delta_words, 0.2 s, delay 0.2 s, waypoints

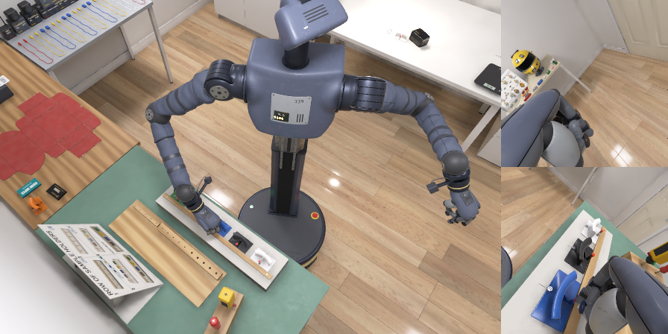R -192 1354 597, 0 100 0, 78 0 -63, 0, tips 21 44 80, 17 47 124, 6 44 74, -10 40 66, -22 39 60. L 623 1101 496, 0 100 -1, -53 0 85, 0, tips 21 -44 80, 18 -47 124, 6 -44 74, -10 -40 66, -22 -38 60. Base. Camera 1444, -3 84 55, 100 3 0

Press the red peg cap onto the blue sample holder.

R left 1 down 19 near 4 tipaway 0t500500500i500502500m500500500r500500499l500500500 L down 1 tipaway 0t501500500i499498501m500500500r500501500l500500500 B500500500
